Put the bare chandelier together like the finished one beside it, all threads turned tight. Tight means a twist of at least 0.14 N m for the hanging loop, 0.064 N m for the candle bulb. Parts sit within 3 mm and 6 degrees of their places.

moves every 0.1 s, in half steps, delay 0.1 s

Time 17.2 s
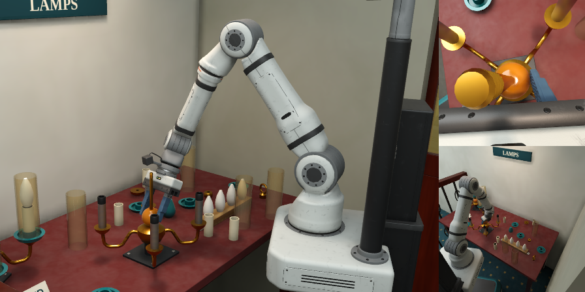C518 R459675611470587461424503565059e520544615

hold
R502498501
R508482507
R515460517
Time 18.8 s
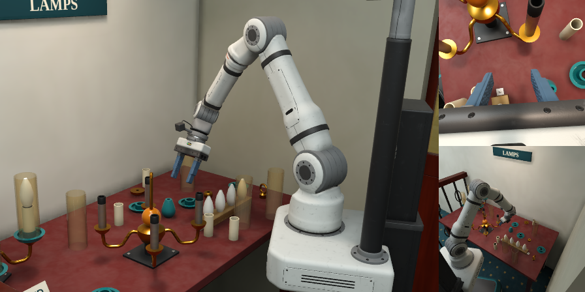C518 R479664661469587461424502565058e537543635

R533522603
R533524601
R533526601
R531530600
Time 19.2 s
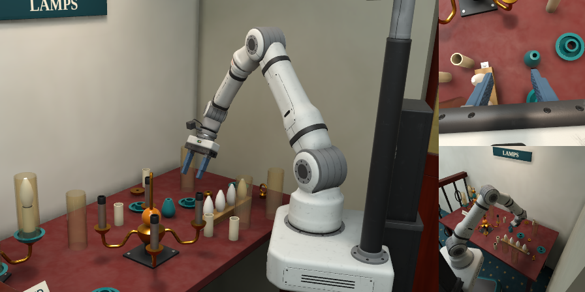C518 R486668684468586461424501565058e539551648

R532534599
R532536599
R531540596
R530548593502500501500
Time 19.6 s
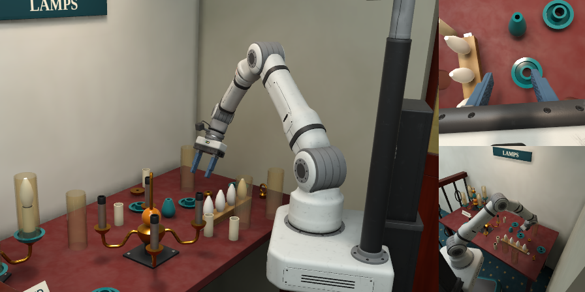C518 R493676705468586461424501565058e541563662

R528558588
R524566580
R517564556
R509556532
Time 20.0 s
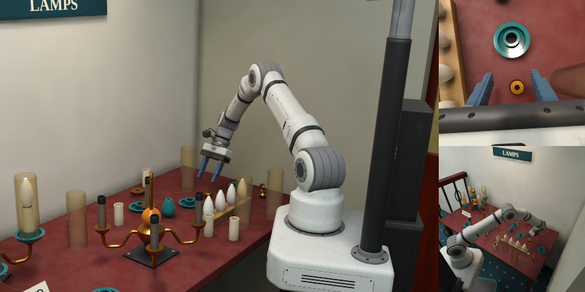C518 R498689723468586461424501565058e543580674

R504536512
hold
hold
hold
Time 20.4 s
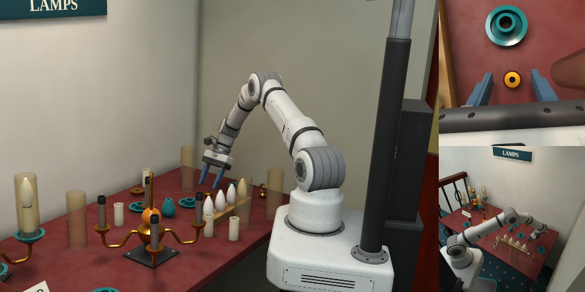C518 R499695726468587462424500565058e543588678

R501520498
R503540499
R503544499
R500534500
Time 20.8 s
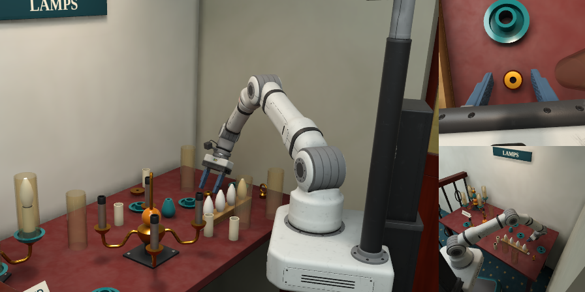C518 R499700726468587462424500565058e543591679

R501518498
R500506500
hold
R500500500500500500472
hold
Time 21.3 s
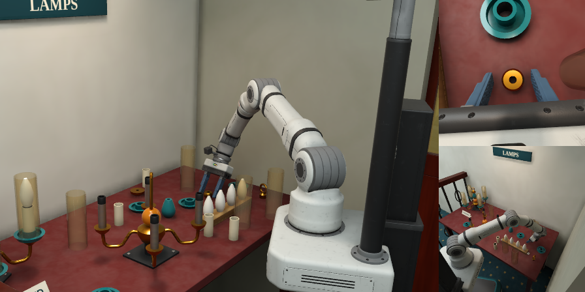C518 R499704726468587462424500565058e543594680

hold
hold
hold
hold
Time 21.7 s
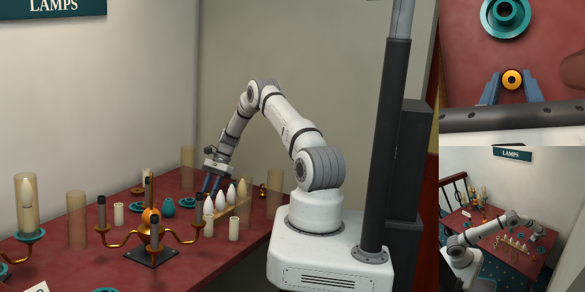C518 R499704726468587462424500565033e543594680

hold
R500498500500500500496
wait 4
R498478495
R495454485500502500500
R487434463502504501500
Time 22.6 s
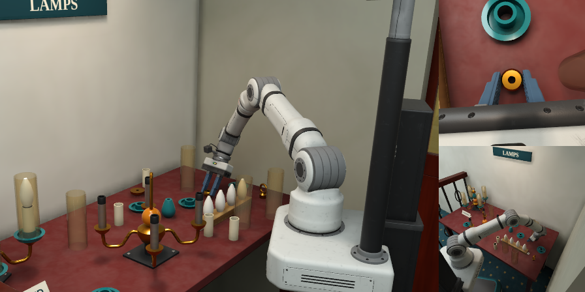C518 R499701725468587462424500565033e543593680

R478428442500504500500
R472428429
R472432423500502500500
R472434418499504502500
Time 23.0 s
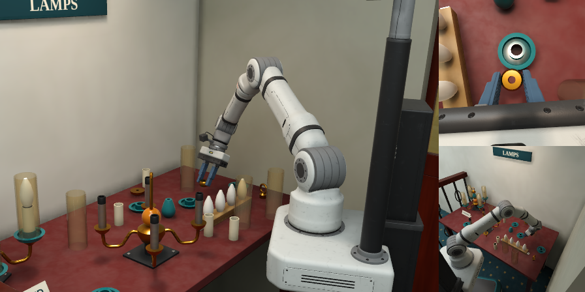C518 R494686712467587463426500567033e542576671

R470436417497504501500
R468440417498504499500
R468442417
R468440417500504500500
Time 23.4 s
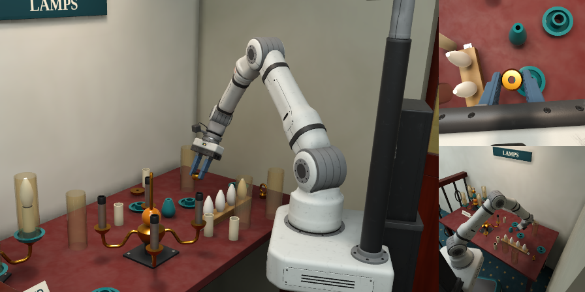C518 R488673694465587464428500570033e540559658

R469442415
R469444415500504500500
R469444415
R467444414497504501500
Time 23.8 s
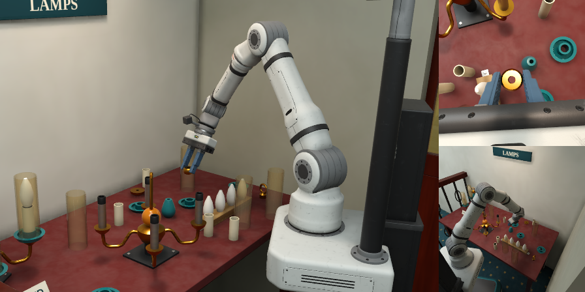C518 R481661676464587466430500572033e540546643

R468446412
R468448412500502500500
R468448412500504500500
R468448412
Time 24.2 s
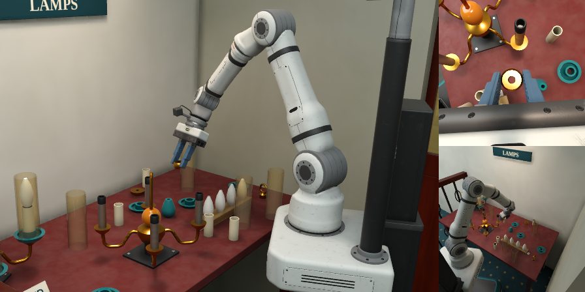C518 R474650657464587466432500573033e542537628

R468450412498504499500
R466450411
R466452411499504502500
R466454411499504502500
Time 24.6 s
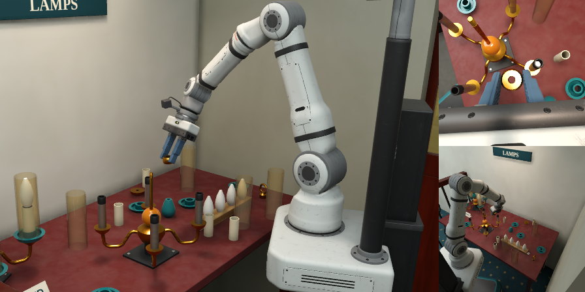C518 R466638635463587467434500575033e547530610

R469458415500504500500
R474472430500504500500
R481486450
R491494475497502501500
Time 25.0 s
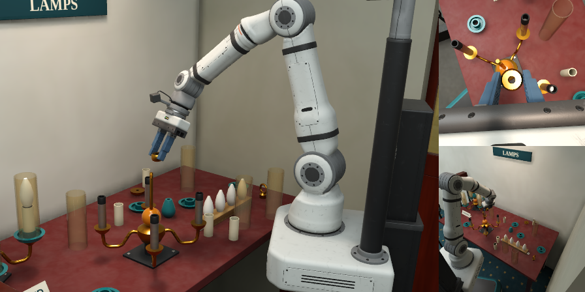C518 R461632620462587469436500577033e551527603

R497498492
hold
hold
R498502484
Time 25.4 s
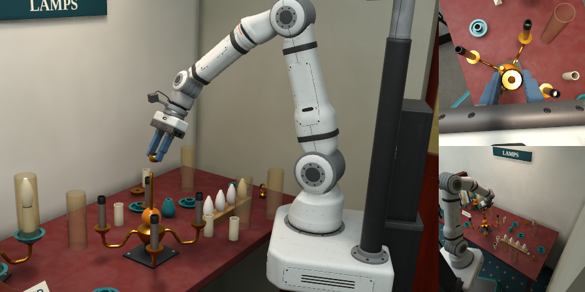C518 R460632619461586468437500577033e551527602

R495504468
R493512463
R493520467
R497522481
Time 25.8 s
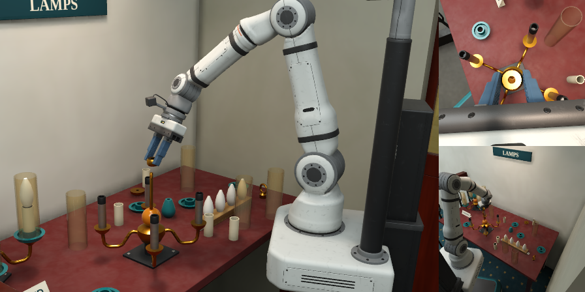C518 R459634613461586468437500578033e550527601

R498520493
R500520500
R500518500
R500510500
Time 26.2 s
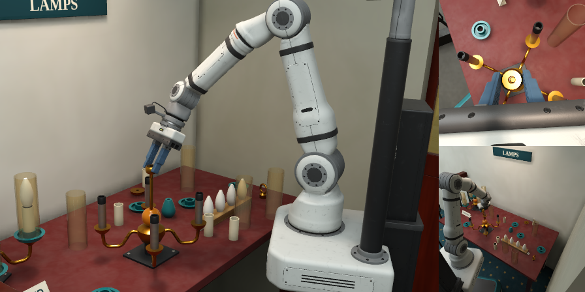C518 R459639611461586468437500577033e547528602

hold
hold
R502518501
R500540500
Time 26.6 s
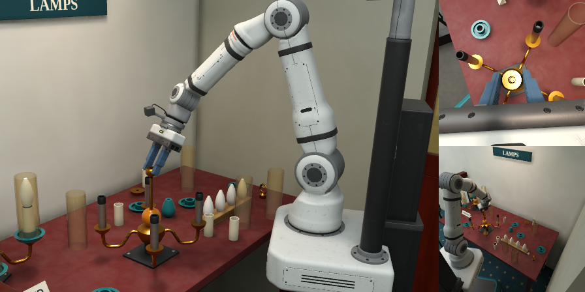C518 R459640611461586468437500577033e547528602

R500554500
R500560500
R501560498
R500560500
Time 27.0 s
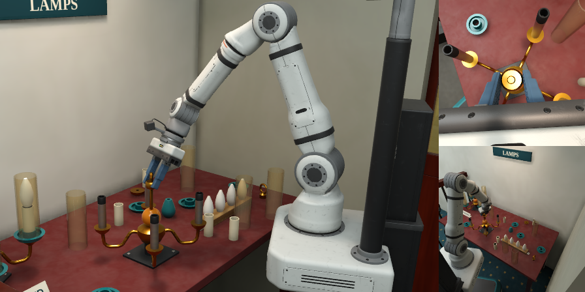C518 R459653611461586468437500577033e538532606

R502558501
R502552501
R502540501
R501528498
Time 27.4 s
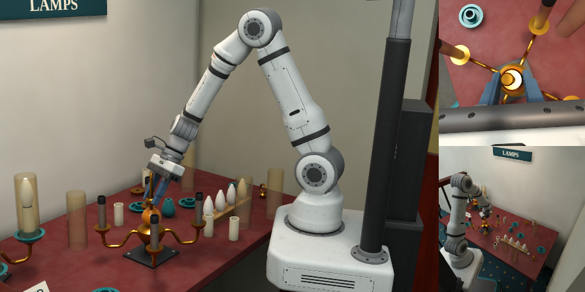C518 R459664611461586468437500577032e531536609

R501516498
hold
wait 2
R502498501500500500515
hold
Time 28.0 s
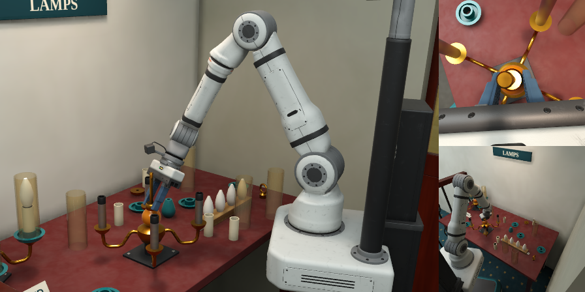C518 R459667611461586468437500578032e528538610

hold
hold
hold
hold
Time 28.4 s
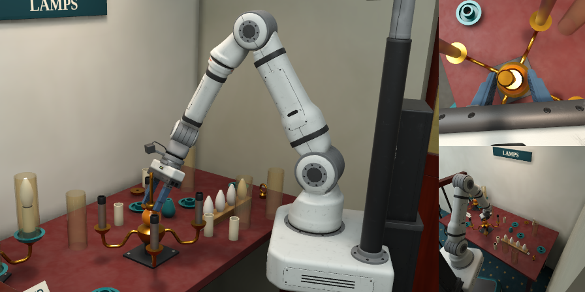C518 R459667611461586468437500578047e528537610

R503488503
R510466508501498498500
R515442521503492497500
R518424541507484494500
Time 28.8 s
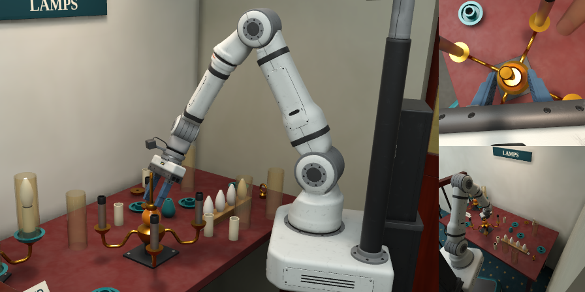C518 R460662612462587468436500577047e531536609

R520430564510476491526
R520452581511472487500
R516476590514468486500
R510496594516468487500
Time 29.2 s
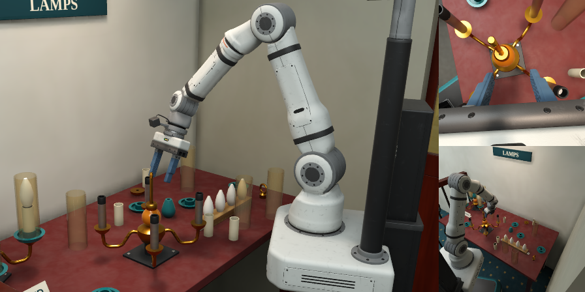C518 R464649627474591469423500564060e539532610

R510510594518468488500
R508520594517468489500
R506528595518468492500
R506536595518468492500
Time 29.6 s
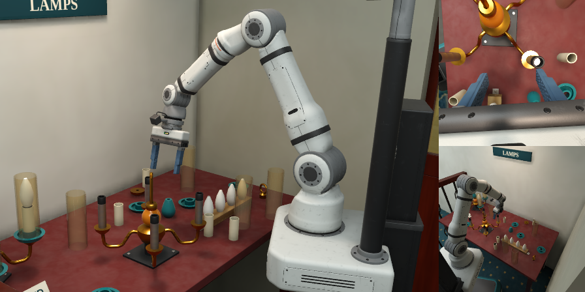C518 R466652650490597477409500541073e532538620

R504544594518468492500
R503550591519468495500
R502558589521468495500
R502566582520468497500
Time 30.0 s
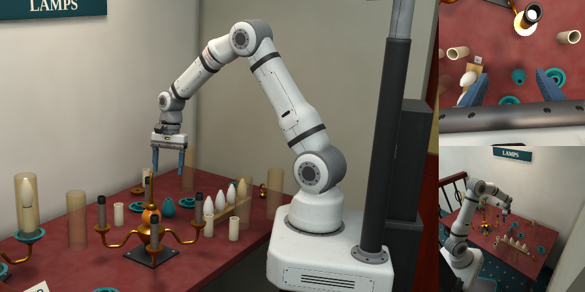C518 R467661667497599488402500521073e527545628

R500576566518472498500
R498584542513478499500
R498580521510488502500
R500568506506496502500
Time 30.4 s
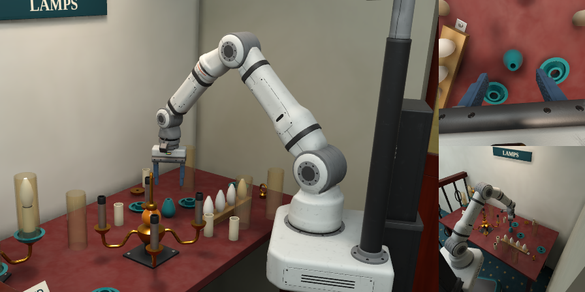C518 R467678680500600499400500502073e520554636

R502546501
R501520498500500500500
hold
hold
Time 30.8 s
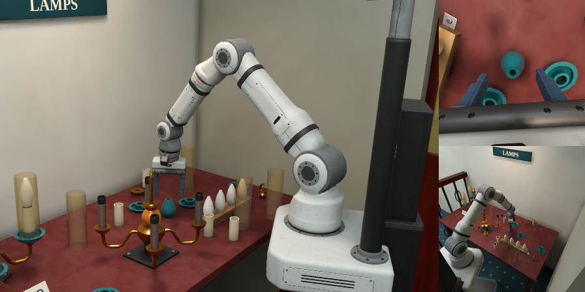C518 R467686680500600500400500501073e516559639

hold
R497522501
R497546501
R497562501
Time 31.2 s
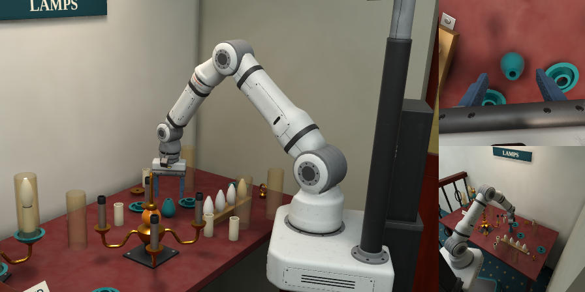C518 R467689680500600500400500502073e515560640

R500564500
R503554499
R502538501
R500520500
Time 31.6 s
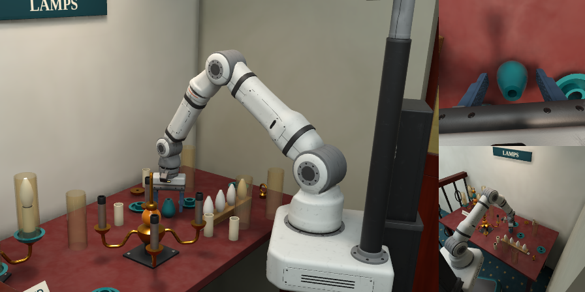C518 R467702680500600500400500502073e510569644

hold
hold
R500498500500500500472
hold
hold
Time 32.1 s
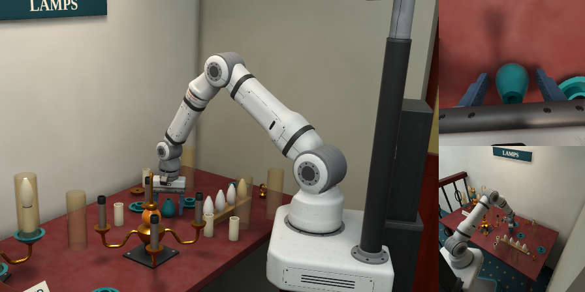C518 R467703680500600500400500502073e510570644

hold
hold
hold
hold
